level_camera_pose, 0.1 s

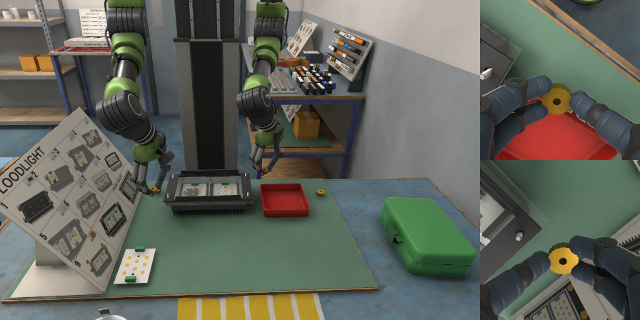R -224 471 670, -4 100 -6, -56 -7 -83, 15, tips 0 -16 145, 12 16 146, -12 16 146. L 85 507 829, -6 100 -3, 84 7 54, 15, tips 0 16 145, 12 -15 146, -12 -16 146. Base. Camera 1347, 1 50 87, 100 -1 0
R444618417496600494444493417015t500500500i500500500m500500500 L521627457494600497584507554015t500500500i500500500m500500500 B500500500

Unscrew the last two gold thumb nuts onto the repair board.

R443618417493600497408493462000t500514495i500490496m500488495 L523634458493600499599507514000t500486494i500511496m500511496
